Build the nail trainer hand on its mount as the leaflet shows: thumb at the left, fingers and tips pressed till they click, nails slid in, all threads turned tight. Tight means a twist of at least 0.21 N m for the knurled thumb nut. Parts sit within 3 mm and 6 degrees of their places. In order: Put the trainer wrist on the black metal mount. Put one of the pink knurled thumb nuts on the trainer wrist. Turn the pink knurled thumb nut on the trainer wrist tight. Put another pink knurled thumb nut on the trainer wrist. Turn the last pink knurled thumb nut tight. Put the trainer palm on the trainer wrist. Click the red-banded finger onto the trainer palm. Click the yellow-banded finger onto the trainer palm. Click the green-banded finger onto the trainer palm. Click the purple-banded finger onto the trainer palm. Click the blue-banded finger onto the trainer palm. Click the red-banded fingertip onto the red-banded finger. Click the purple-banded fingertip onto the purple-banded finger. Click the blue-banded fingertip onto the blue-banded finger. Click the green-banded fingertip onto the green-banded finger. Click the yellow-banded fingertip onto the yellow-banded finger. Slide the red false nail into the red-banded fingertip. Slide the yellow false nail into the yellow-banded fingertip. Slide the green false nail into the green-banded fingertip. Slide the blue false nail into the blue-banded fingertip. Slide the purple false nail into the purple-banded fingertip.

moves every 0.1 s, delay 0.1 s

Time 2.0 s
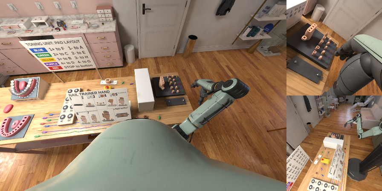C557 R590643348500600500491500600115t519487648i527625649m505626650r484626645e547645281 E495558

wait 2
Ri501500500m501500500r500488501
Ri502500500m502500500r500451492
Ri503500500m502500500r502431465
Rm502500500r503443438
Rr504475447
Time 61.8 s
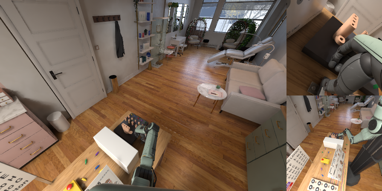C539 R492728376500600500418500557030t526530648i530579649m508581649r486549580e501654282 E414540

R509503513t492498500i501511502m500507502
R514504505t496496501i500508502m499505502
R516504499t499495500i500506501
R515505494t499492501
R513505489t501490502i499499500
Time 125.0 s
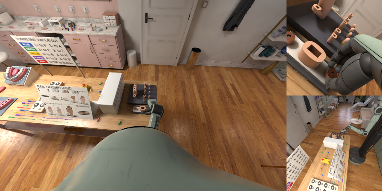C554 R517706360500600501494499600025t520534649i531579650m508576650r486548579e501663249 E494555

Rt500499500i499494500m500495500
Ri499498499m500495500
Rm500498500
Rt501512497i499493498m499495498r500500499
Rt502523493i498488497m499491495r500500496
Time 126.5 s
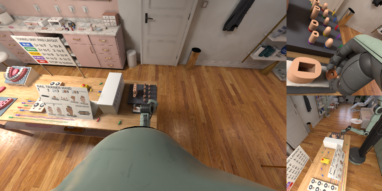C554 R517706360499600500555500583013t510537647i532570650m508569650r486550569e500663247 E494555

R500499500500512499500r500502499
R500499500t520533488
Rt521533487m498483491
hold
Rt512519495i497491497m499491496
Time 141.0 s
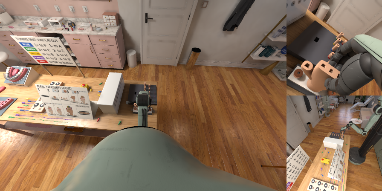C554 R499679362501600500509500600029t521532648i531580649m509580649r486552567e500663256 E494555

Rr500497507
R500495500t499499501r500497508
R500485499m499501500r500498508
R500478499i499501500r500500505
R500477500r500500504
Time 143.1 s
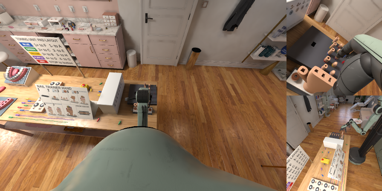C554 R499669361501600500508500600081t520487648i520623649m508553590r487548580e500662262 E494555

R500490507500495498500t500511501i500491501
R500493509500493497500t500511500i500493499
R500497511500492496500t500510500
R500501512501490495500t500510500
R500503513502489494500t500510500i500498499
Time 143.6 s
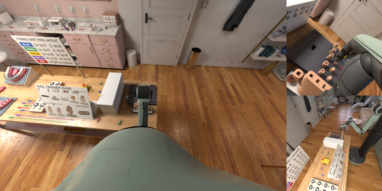C554 R499665366506600500496500600057t520504649i520608651m508553590r487548580e501661268 E494555

R501504513502489494500t500511500i500494500
R501506512502488494500t500510500i500491500
R501507512502488495500t500510500i500489500
R501507511503488495500t500509500i500489500
R502507511503488495500t500509500i500489500
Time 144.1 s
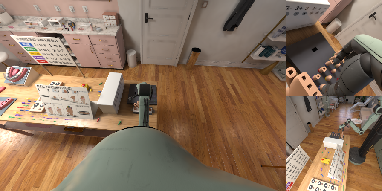C554 R500668373517598506473498596036t520520649i520597650m508553590r487548580e501660271 E494555

R502508511503488495500t500509500i500490500
R502508511504488495500t500502500
R501509510504488495500t500502500i500495500
R502509510504488495500
R502509510504488496500t501510498i501490498m500500498r500500498
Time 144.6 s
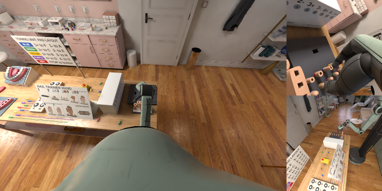C554 R501673380524596517451496587022t520528649i520585650m508552589r487548580e502660271 E494555

R502510510504488496500t500502500i500497500m499500500r500500501
R502511509504488496500t500505499i501494499m499500500r500500499
R502511509505488496500t499497501i499503501m500500501r500500501
R503511508505488496500m500500501
R503511508505488496500
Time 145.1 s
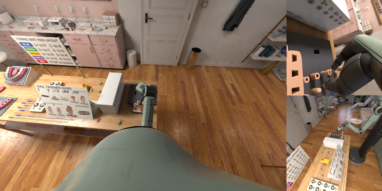C554 R503678386526592531432495573015t520532649i520580650m508552589r487548579e503660271 E494555

R502512508505488496500t500499500
R502513508505488497500
R502513507505488497500
R502514506505488497500
R503515505505489498500
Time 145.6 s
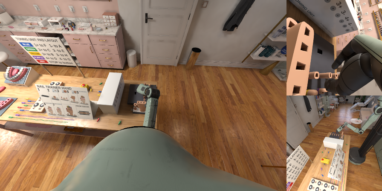C554 R504685391523586545417494555017t519531649i520582650m508552590r487548580e504660271 E494555

R502516505504490498500
R502518504504491498500
R501520503503493499500
R500523502502495500500
R500526501
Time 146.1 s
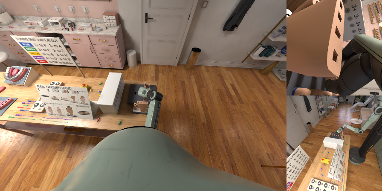C554 R504695394517582554408493539017t519531649i520582650m508552590r487548580e506660271 E494555

R501521500
R500510499
hold
hold
hold
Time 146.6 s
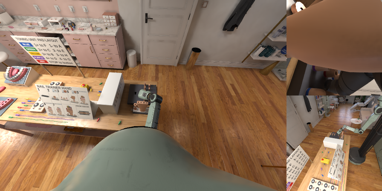C554 R504702394516582555408493538017t519531649i520582650m508552590r487548580e506660271 E494555

R500500500500500499500
R499500500t500502500i500497500
Rt500506500i501494500
Ri501494500
Rt500505500i501494500
Rt500504500i501494500
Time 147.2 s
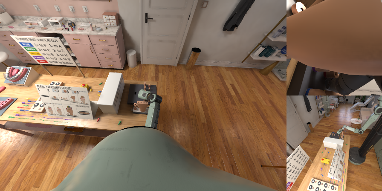C554 R504702394517582555408494538010t520535649i521577650m508552590r487548580e506660271 E494555

Rt500504500i500499500
Rt501506498i501492497m500500499
Rt502519493i503479492m500500497r500500497
Rt503531487i505468486m500500496r500500496
Rt503534486i506467485m500500496
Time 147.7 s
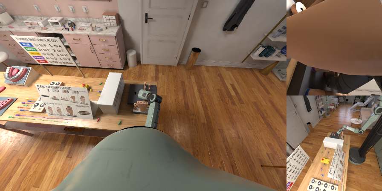C554 R504702394517582555408493538006t520538648i521573650m508552588r487548579e506660271 E494555

R500498499t503532487i505466485m500500496r500500497
R500489498500501499500i504466484m500500496r500500497
R499478499500502499500t504531487m500500496r500500497
R494476498500506500500m500500496r500501497
R490479498500511500500m500500496r500501497
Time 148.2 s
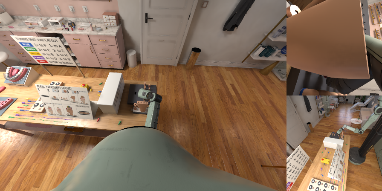C554 R504697393518582555408494540004t519540648i521573650m508553582r487548573e505660270 E494555

R487483497500515500500
R486485496500517500500m500501497r500501497
R485486495500517500500
R485486494500517500500
R485487493501518500500r500502499
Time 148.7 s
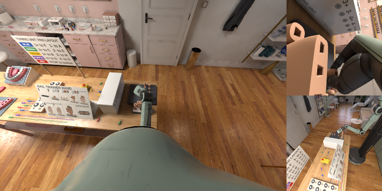C554 R498688391533582547423494563004t519540648i521573650m508554577r486550569e501662265 E494555

R485488493501518500500
R485489493500517500500
R486489492500517500500
R487489491500518500500
R487489491500518500500
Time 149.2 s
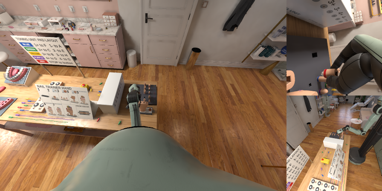C554 R490681386546582534448493585004t519540648i521573650m508554576r486552568e497662263 E494555

R487489490500518500500
R488490489500518500500
R489491489500517500500
R491491488499517500500
R492492487499518500500
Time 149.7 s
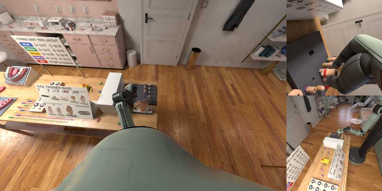C554 R484675380555582518480492598004t519540648i521573650m508554576r486552568e492661267 E494555

R493492486499518500500
R495493485499518499500
R498496484499518499500
R500498483499518500500
R503500483499517500500
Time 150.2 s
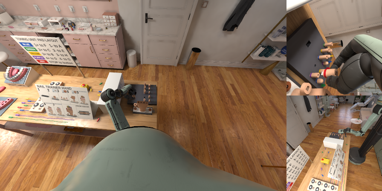C554 R481671371558582498514492599004t519540648i521573650m508554576r486552568e486659273 E494555

R505505485499514500500
R506511488499510500500
R504517493499505500500
R502519497499502500500
R500512499
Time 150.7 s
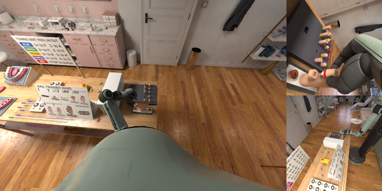C554 R483675363555582485536493593004t519540648i521573650m508554576r486552568e485659273 E494555

R500504500
hold
hold
R500501500501501502500
R501502501502501504500
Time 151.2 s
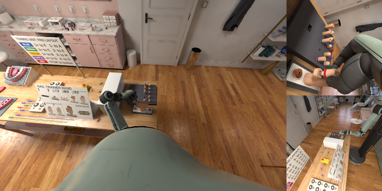C554 R483679363555582484537493593004t519540648i521573650m508554576r486552568e485659272 E494555

R501503501
R500505500
R500507500
R500507500
hold
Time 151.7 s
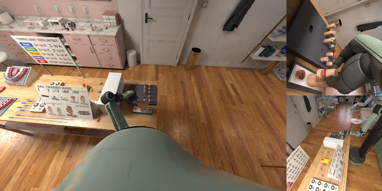C554 R483681363552584485538493592004t519540648i521573650m508554576r486552568e486659271 E494555

hold
hold
R500504500500502500500
R500509500500503500500
R500510500500504500500
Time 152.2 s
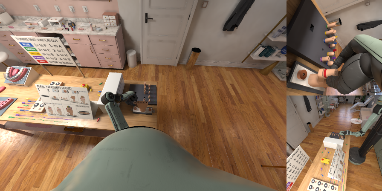C554 R483683363552584485539493592004t519540648i521573650m508554576r486552568e486659271 E494555

R501512500500504500500t506531488
R502511500
Rt506531487
R503506499498498500500
R503502499498496500500
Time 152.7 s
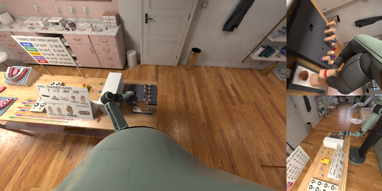C554 R483684364551584484543491590004t518540648i521573650m508554576r486552568e485659273 E494555

R503499499499496500500
R502497499500497500500
hold
hold
R500499500
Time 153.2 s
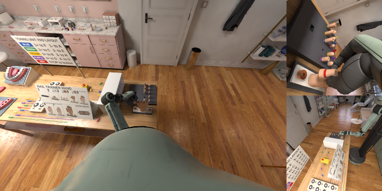C554 R483683363552584486538492592005t519540648i521573650m508554576r486552568e486660271 E494555

hold
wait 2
R499500500t503532487i506467485
R499501500t502524491i505474490
Rt500508498i501491498
R500501500t500499500i499500500
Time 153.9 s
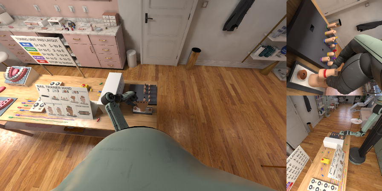C554 R483683363552584486538492592005t519540648i523573650m508554576r486552568e486660271 E494555

Ri499500500
Rt500500499i499500499
Rt500500499i499500499
Rt500498500i499502499
Rt500493501i499507500m500499503r500498503
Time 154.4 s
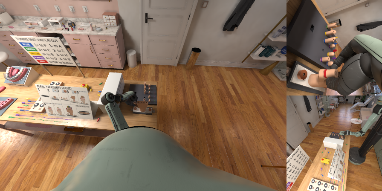C554 R483683363552584486538492592008t519537648i521575650m508554576r486552568e486660270 E494555

Rt501493501i499507500m500497505r500497507
Rt500496500i499504500m500499508r500497508
R500498500t500499500m500501506r500499507
R500487501m500500504r500500505
R499477502500499501500m500500503r500500503
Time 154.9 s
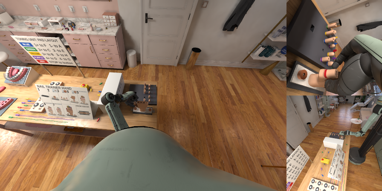C554 R483683363552584486538492592018t519530648i520582650m508552584r487549576e487660270 E494555

R498477507500495501500m500500503
R498484513500490501500m500500503
R499491518500486501500m500500503
R501497521500483502500m500501502
R503501522501481502500
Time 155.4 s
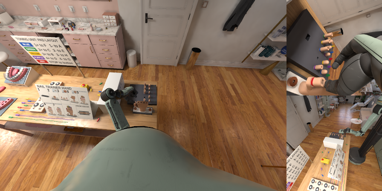C554 R482673369552585493525493597017t519530648i520582650m508551588r487549579e486659273 E494555

R504503521501481503500
R506505520501481503500
R507506520501480502500
R508506520501480502500
R509506520500481503500
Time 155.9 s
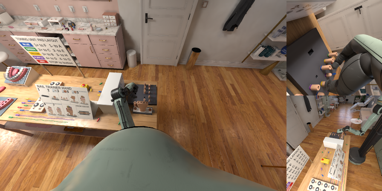C554 R485675381548587511489493599018t519530648i520582650m508552589r487549579e491660272 E494555

R510507519500481503500
R510507519500481503500
R511507518499481503500
R511506519499481503500
R512506519499481503500
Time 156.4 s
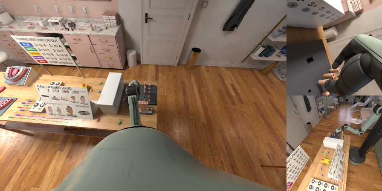C554 R489678393537589525455494589018t519530648i520582650m508552589r487549579e496659274 E494555

R512507518499481503500
R513506518499481502500
R513506518498481502500
R513506518498481502500
R514506518498482502500
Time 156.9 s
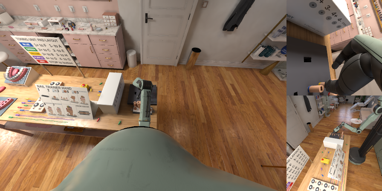C554 R495682404523591534426494567018t519530648i520582650m508552589r487549579e503656286 E494555

R514506518497482502500
R513506518497481502500
R513507517498482501500
R513508516498483501500
R511513513498487501500
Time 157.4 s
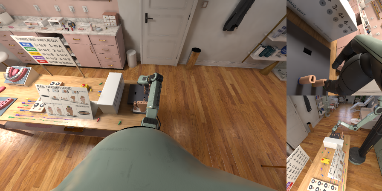C554 R502686414508593535407494537018t519530648i520582650m508552589r487549579e511646303 E494555

R508520509499492500500
R504525504500496500500
R501525501
R499516500
R499506499
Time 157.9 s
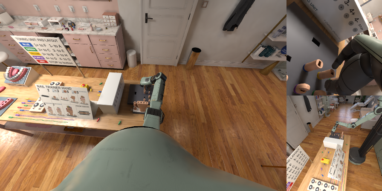C554 R505697418502594534403493523018t519530648i520582650m508552589r487549579e516638312 E494555

hold
hold
R501499500
R501499501500500499500t500501500
Rt500504500i500496500
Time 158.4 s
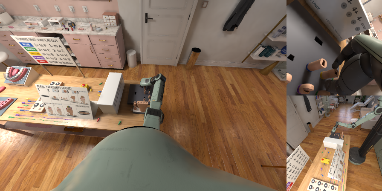C554 R505698418502594535403493523018t519530648i520582650m508552589r487549579e516638312 E494555

hold
Rt500504500i500496500
Rt500503500i500496500
Rt500503500i500496500
Rt500503500i500496500
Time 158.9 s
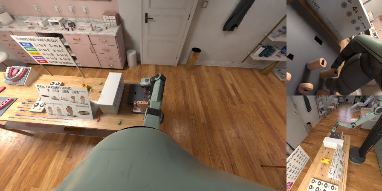C554 R505698418503594535403494523011t519535648i520578650m508553589r487549579e515638312 E494555

Rt500503500i500496500
Rt500503500i501496500
Rt500504500i500501500
Rt501511497i502489496m500500499r500500499
Rt502523492i504476491m500499496r500500496
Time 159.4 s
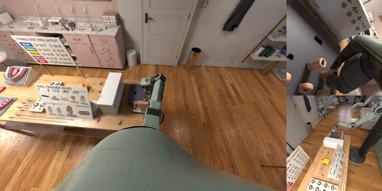C554 R505698418503594535403494523005t520539649i521574650m508553589r487549579e515638312 E494555

R500498500t504531486i506466485
R499488499m500500496r500500496
R497479498500502500500t504531487i506467485m500500496r500500497
R491477496500507500500m500500496r500500497
R486479494500511500500m500500496r500501497
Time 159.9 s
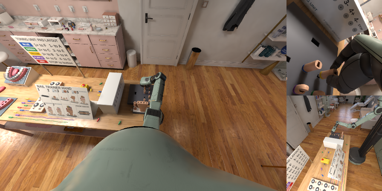C554 R505693418503594535403494524002t520541648i522572650m508552584r487549574e515639311 E494555

R483481489500515500500
R482483486500518500500m500500496r500501497
R484485484500519500500
R487485482500518500500m500501497r500501497
R489486480500518500500
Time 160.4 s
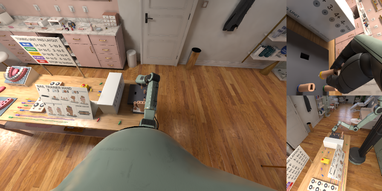C554 R497683411513594532415494552002t520541648i521571650m508552578r487550569e507649298 E494555

R491487479500519500500
R493487478500519500500
R495487477500518500500
R496488477500518500500
R497489477500519500500
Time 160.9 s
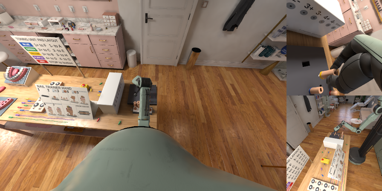C554 R493675399523594526438493578002t520541648i521571650m508553577r487551568e501656284 E494555

R498488477499519500500
R499488477499518499500
R499489477499518499500
R500489477499519500500
R500489477499519500500
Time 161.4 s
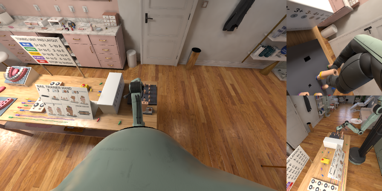C554 R492669386530594517469493595002t520541648i521571650m508553577r487551567e497659275 E494555

R500489477499518499500
R500488478499518499500
R499488478499519499500
R498489477499519499500
R497491478499517500500
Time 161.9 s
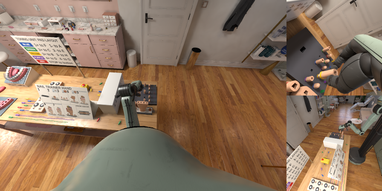C554 R493662372534594505505492600002t520541648i521571650m508553577r487551567e494660272 E494555

R496495481499512500500
R495500484498508499500
R496510490498504499500
R498517497
R499513500
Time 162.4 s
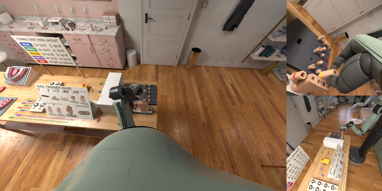C554 R491661362534594498526493596002t520541648i521571650m508553577r487551567e492660270 E494555

R499504500499500500500
R500500500
hold
R500500500
R500501500499499501500
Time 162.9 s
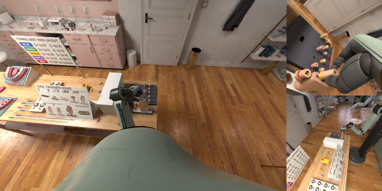C554 R491664362535594497526494596002t520541648i521571650m508553577r487551567e492661268 E494555

hold
R501503500499499501500
R501505500
R500507499
R500506499
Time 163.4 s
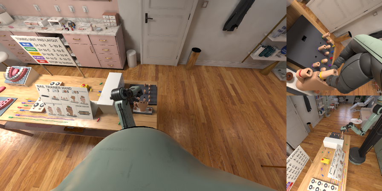C554 R491666362533594496525496597002t520541648i521571650m508553577r487551567e492661268 E494555

R500504500
hold
hold
hold
R500504500500502500500
R500508500500503500500
